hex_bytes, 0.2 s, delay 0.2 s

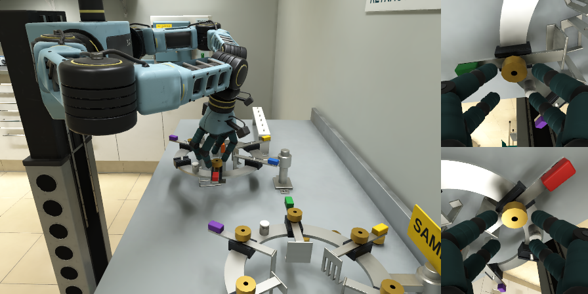R -22 317 695, -16 97 17, -74 0 -68, 34, tips 19 -25 131, 19 25 131, -19 25 131, -19 -25 131. L -19 319 904, -23 97 5, -20 0 -98, 35, tips 19 25 131, 19 -25 131, -19 -25 131, -19 25 131. Base. Camera 452, 0 39 92, 100 0 0

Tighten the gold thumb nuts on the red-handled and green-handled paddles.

81584D7F66DB7FF357B158008008008008008008008008008008008008128577F869F804286B0C800800800800800800800800800800800800800800800
